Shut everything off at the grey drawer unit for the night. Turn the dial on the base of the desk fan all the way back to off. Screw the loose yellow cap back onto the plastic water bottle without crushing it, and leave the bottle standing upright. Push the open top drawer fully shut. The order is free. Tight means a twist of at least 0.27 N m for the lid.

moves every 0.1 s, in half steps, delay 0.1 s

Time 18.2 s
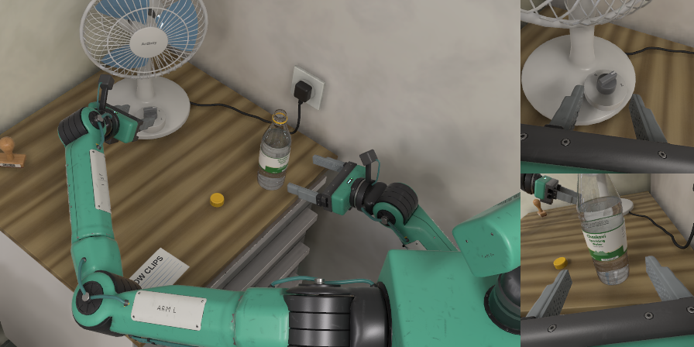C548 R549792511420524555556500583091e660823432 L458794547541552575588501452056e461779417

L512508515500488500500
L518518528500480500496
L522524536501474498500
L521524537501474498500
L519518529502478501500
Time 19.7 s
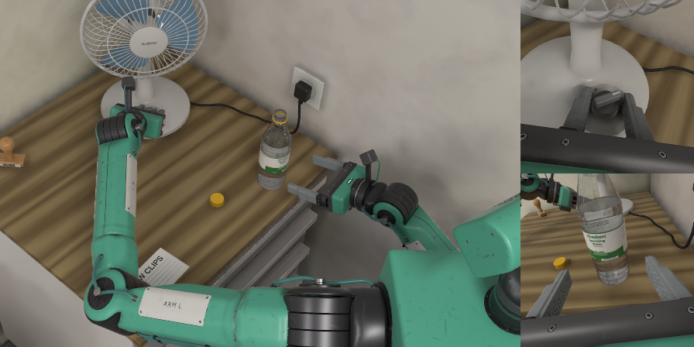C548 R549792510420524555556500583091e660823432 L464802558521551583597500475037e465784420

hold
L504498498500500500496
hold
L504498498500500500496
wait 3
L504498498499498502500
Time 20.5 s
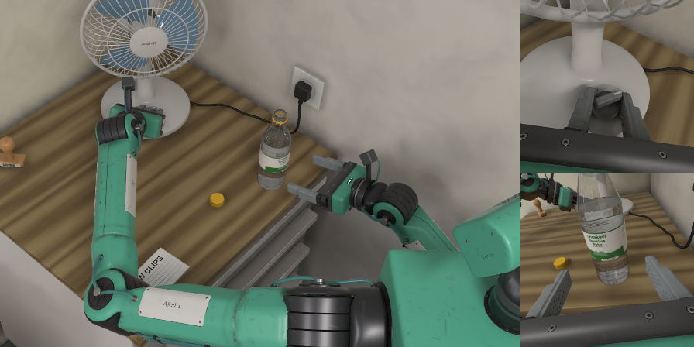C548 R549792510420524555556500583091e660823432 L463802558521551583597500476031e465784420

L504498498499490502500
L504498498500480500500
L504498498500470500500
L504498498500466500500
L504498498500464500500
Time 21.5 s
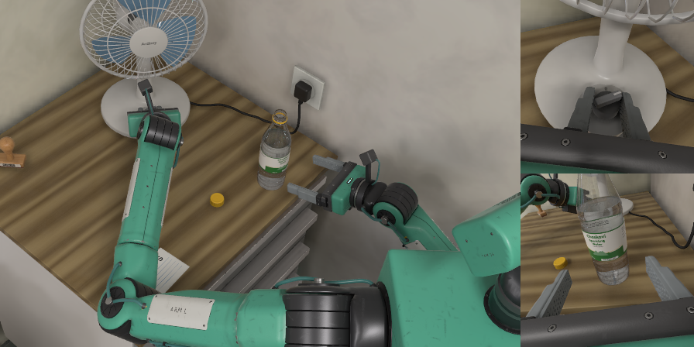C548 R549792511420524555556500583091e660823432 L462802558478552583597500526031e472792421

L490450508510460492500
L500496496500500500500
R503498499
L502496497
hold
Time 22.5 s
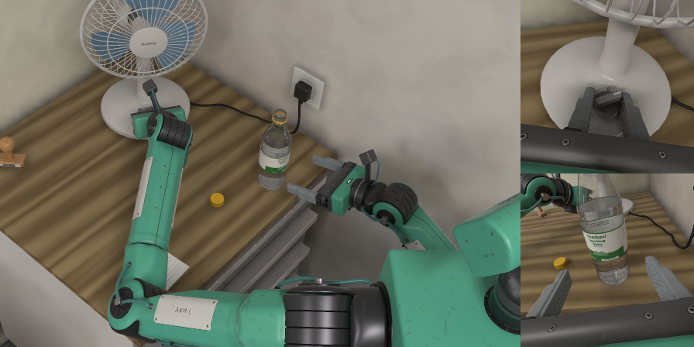C548 R549792511420524555556500583091e659823432 L462802558471552581594500534031e474794423

hold
hold
hold
hold
hold
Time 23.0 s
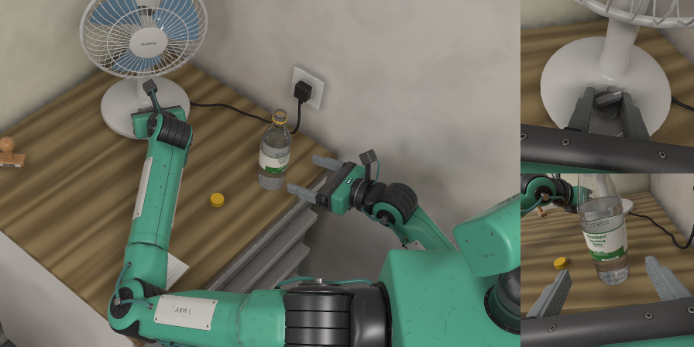C548 R549792511420524555556500583091e659823432 L462802558471552581594500534031e474794423

hold
hold
hold
hold
hold
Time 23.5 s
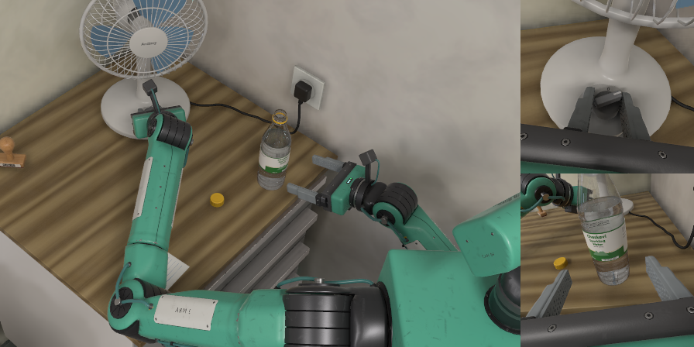C548 R549792511420524555556500583091e659823432 L462802558471552581594500534031e474794423

hold
hold
hold
hold
hold
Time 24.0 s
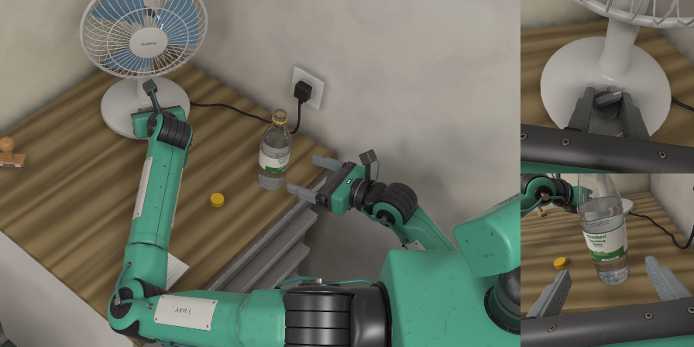C548 R549792510420524555556500583091e659823432 L462802558471552581594500534031e474794423

hold
hold
hold
hold
hold
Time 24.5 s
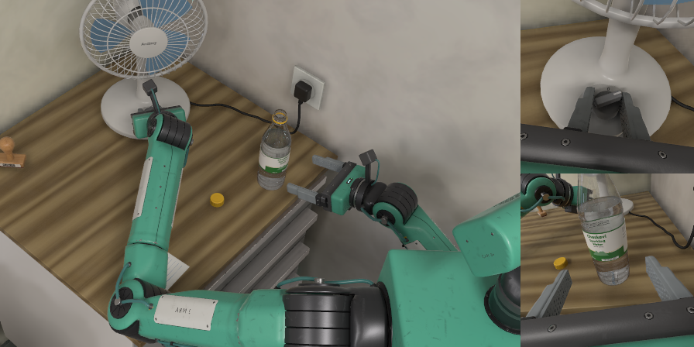C548 R549792510420524555556500583091e659823432 L462802558471552581594500534031e474794423

hold
hold
hold
hold
hold
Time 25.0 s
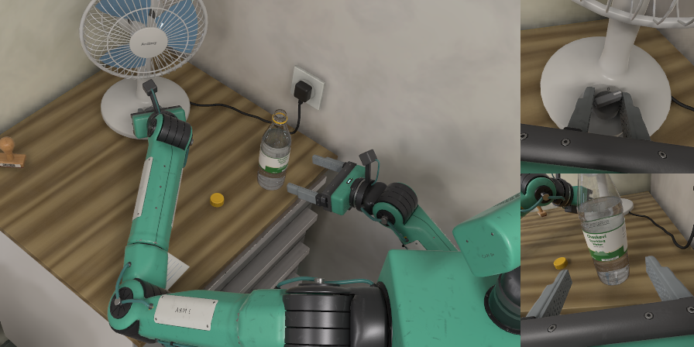C548 R549792511420524555556500583091e659823432 L462802558471552581594500534031e474794423

hold
hold
hold
Le489484502
Le469462500
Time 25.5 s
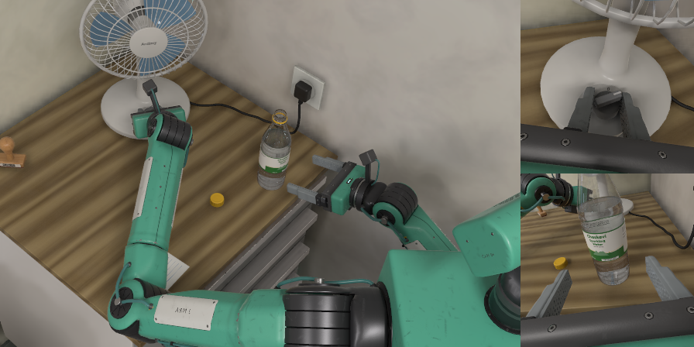C548 R549792511420524555556500583091e659823432 L462802558471552581594500534031e474794423

Le457446496
Le458442499
Le464442501
L504498498e469444504
Le472446506
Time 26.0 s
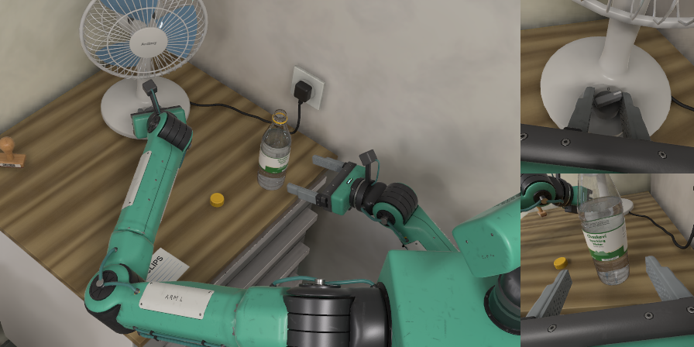C548 R549792510420524555556500583091e660823432 L462802558471552581594500534031e464781422

Le477448507
Le480448509
Le485452509
Le486454510
Le489456510
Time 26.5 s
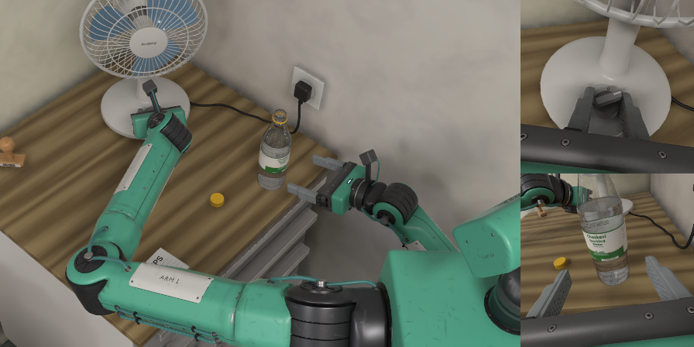C548 R549792510420524555556500583091e660823432 L462801558471551581594500534031e458767423

L504500498
hold
hold
hold
hold
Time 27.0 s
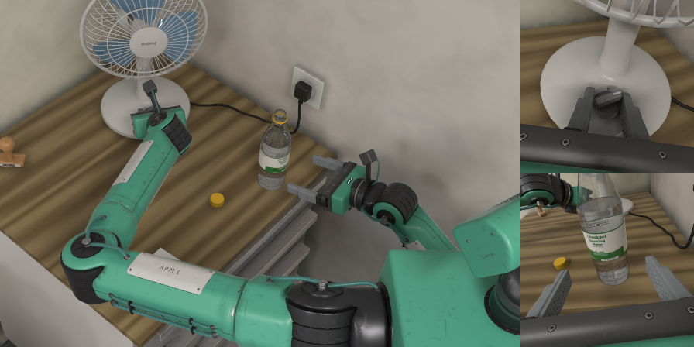C548 R549792511420524555556500583091e660823432 L462801558471551581594500534031e456761424

hold
hold
L504500498499498502500
L504498498500490500500
L504498498500480500500
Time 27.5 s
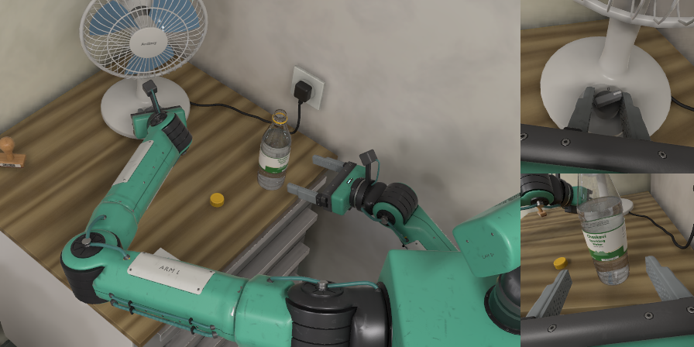C548 R549792510420524555556500583091e660823432 L462801558471551581594500534031e456761424

L503496499499472497500
L503496499499466497500
L503496499501464498500
L503496499501466498500
L503496499501466498500
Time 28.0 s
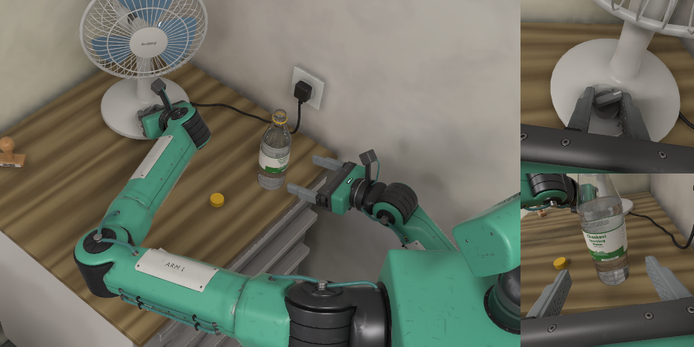C548 R549792511420524555556500583091e660823432 L461802557453552571583499555031e461766430

L503496499501466498500
L503494499501464498500
L503494499501464498500
L504494500500466500500
L504494500500466500500
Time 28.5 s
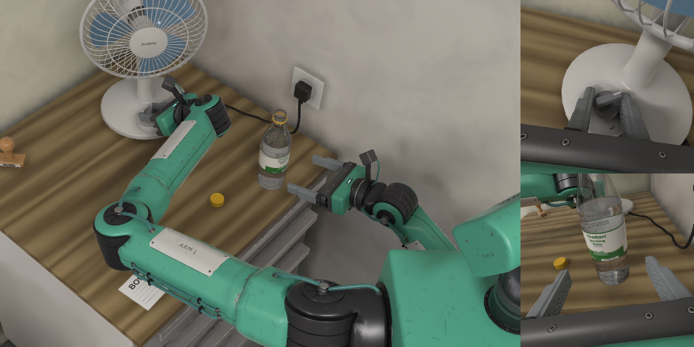C548 R549792511420524555556500583091e660823432 L461802557431552550558499582031e468762442

L504494500500466500500
L504494500500466500500
L503494502500470500500
L503494502500476500500
L505496503499480502500
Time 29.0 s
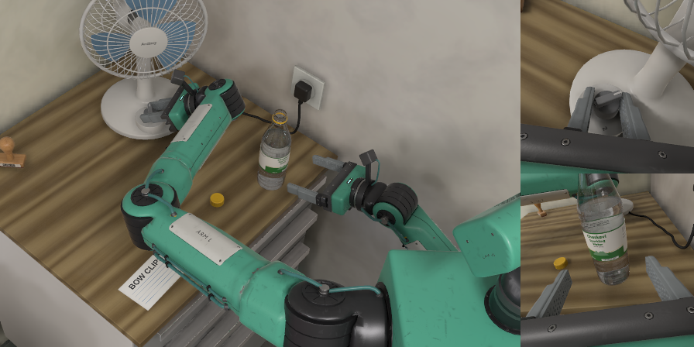C548 R549792510420524555556500583091e659823432 L460802556419553525529499596031e478763453

L505496503499486502500
hold
hold
hold
hold
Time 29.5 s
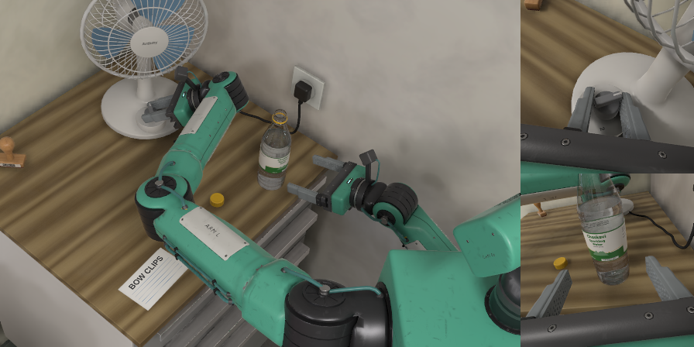C548 R549792510420524555556500583091e659823432 L461802556416552516520501598031e483763458

hold
hold
hold
hold
hold
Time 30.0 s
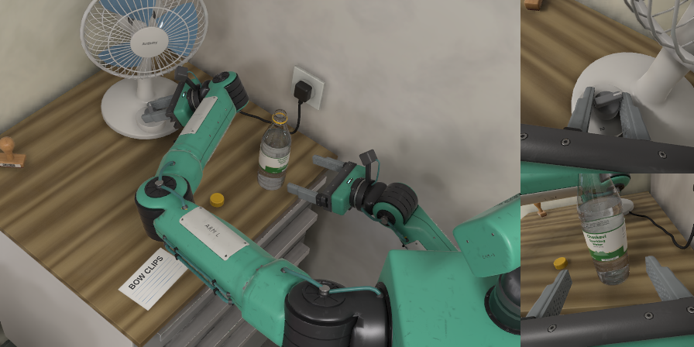C548 R549792510420524555556500583091e659823432 L461802556416552516520501598031e483763458

hold
hold
hold
hold
hold
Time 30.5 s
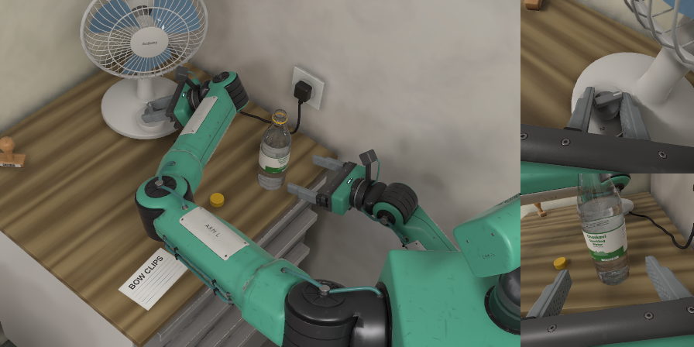C548 R549792510420524555556500583091e659823432 L461802556416552516520501598031e483763458

hold
hold
hold
hold
hold
